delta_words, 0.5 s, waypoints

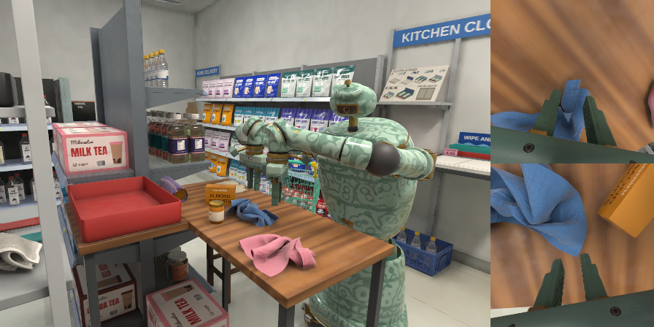R 34 296 1039, 0 100 0, -69 0 72, 23. L 103 296 888, 0 100 -1, -31 0 -95, 30. Base. Camera 374, 0 20 98, 100 -2 0

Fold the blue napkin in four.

R right 4 down 40 away 3 ccw 6 L right 2 down 32 near 2 ccw 2 open 1 B500500501
